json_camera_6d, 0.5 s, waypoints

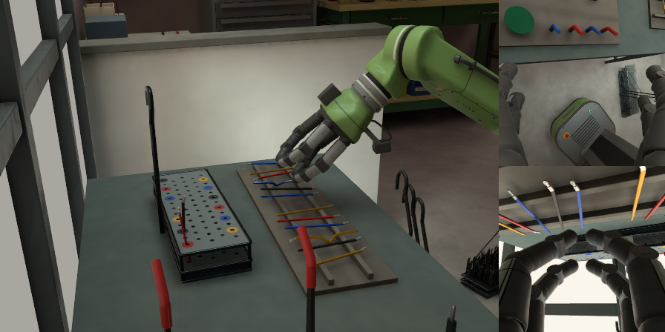R 68 -1 874, -71 67 23, 2 35 -94, 8, tips 18 -12 147, 18 12 147, -18 12 147, -18 -12 147. L 373 112 376, -46 64 61, -8 -72 69, 126, tips 18 74 147, 18 -74 147, -18 -74 147, -18 74 147. Base. Camera 394, -3 -93 -37
{"right": {"position": [0.068, -0.001, 0.874], "rotation": [0.705, 0.659, 0.261, 0.024, 0.346, -0.938], "gripper": 0.008, "thumb": [0.018, -0.012, 0.147], "index": [0.018, 0.012, 0.147], "middle": [-0.018, 0.012, 0.147], "ring": [-0.018, -0.012, 0.147]}, "left": {"position": [0.373, 0.112, 0.376], "rotation": [-0.882, -0.272, -0.386, -0.082, -0.717, 0.692], "gripper": 0.126, "thumb": [0.018, 0.074, 0.147], "index": [0.018, -0.074, 0.147], "middle": [-0.018, -0.074, 0.147], "ring": [-0.018, 0.074, 0.147]}, "base": [0.000, 0.000, 0.000]}

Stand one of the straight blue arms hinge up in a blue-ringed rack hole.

{"right": {"position": [0.069, 0.029, 0.883], "rotation": [0.701, 0.648, 0.299, 0.052, 0.371, -0.927], "gripper": 0.008, "thumb": [0.018, -0.012, 0.147], "index": [0.018, 0.012, 0.147], "middle": [-0.018, 0.012, 0.147], "ring": [-0.018, -0.012, 0.147]}, "left": {"position": [0.373, 0.113, 0.376], "rotation": [-0.882, -0.271, -0.386, -0.082, -0.717, 0.692], "gripper": 0.126, "thumb": [0.018, 0.074, 0.147], "index": [0.018, -0.074, 0.147], "middle": [-0.018, -0.074, 0.147], "ring": [-0.018, 0.074, 0.147]}, "base": [0.000, 0.000, 0.000]}
